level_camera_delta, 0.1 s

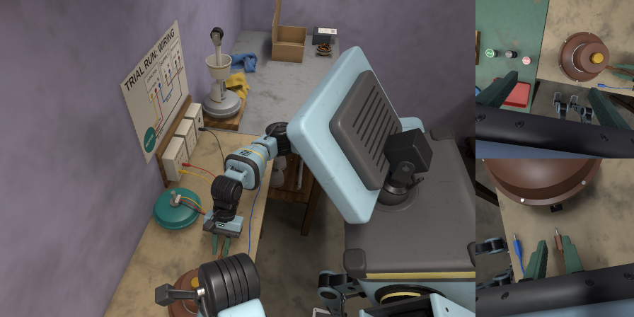R -67 861 434, -12 88 -45, -97 -1 24, 24. L -71 624 176, -24 97 5, 23 1 97, 110. Base. Camera 922, -1 72 69, 100 2 0

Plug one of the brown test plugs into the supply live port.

R499509499500495500500 L500500500 B500500500
